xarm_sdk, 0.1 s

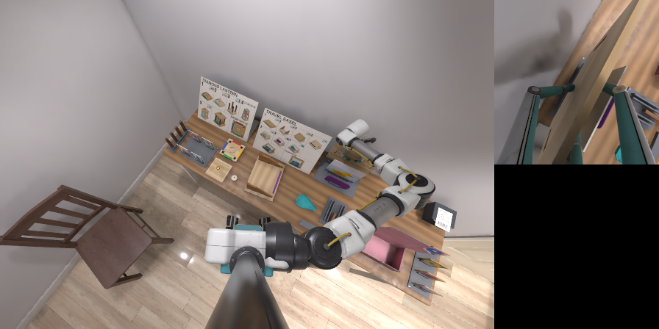R 520 -600 162, -10 -36 -93, -90 42 -7, 17, tips 0 -9 199, 16 8 200, -16 8 200. Base. Camera 32 -10 1235, 36 3 -93, 6 -100 -1
arm.set_servo_cartesian([520.5, -599.7, 161.9, -175.7, -21.8, -116.5])
arm.set_gripper_position(81)
arm.move_thumb(0.0, -9.4, 198.8)
arm.move_index(15.6, 7.7, 199.8)
arm.move_middle(-15.6, 7.8, 200.0)
base.move(0.0, 0.0, 0.0)

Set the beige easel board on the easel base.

arm.set_servo_cartesian([520.0, -598.9, 224.9, -175.8, -21.9, -116.5])
arm.set_gripper_position(8)
arm.move_thumb(0.0, 1.4, 195.0)
arm.move_index(13.7, -1.1, 198.0)
arm.move_middle(-12.6, -1.2, 197.9)
